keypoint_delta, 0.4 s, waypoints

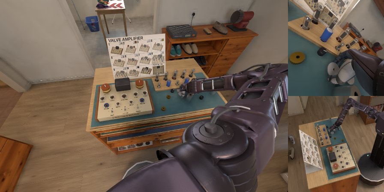R 262 590 473, 0 100 0, 9 0 100, 38, tips 12 14 105, 20 64 105, 5 65 105, -8 34 49, -18 33 44. Base. Head -35 53. Camera 614, 0 79 61, 100 0 0

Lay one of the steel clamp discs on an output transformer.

R487442500504500514497500484t500508499i500499500m500495499r500500500l500501499 B500500500
